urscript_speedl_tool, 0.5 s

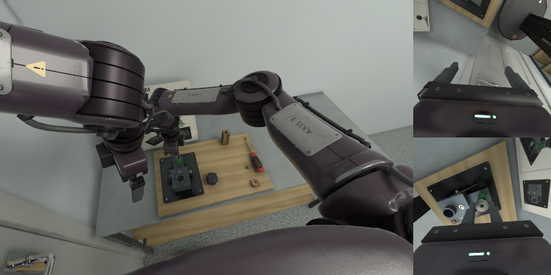R -130 636 403, 0 100 0, 2 0 100, 30. L -182 378 181, -26 96 -10, 56 6 -83, 110. Base. Head -17 52. Camera 751, 0 79 61, 100 0 0

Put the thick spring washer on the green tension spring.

speedl(in_tool([-0.004, 0.000, 0.003, 0.00, 0.00, 0.00]), a=5) # right
rq_move(255) # right
speedl(in_tool([0.000, 0.000, 0.000, 0.00, 0.00, 0.00]), a=5) # left
rq_move(0) # left
set_base([0.000, 0.000, 0.000])
set_head([0.00, 0.00])
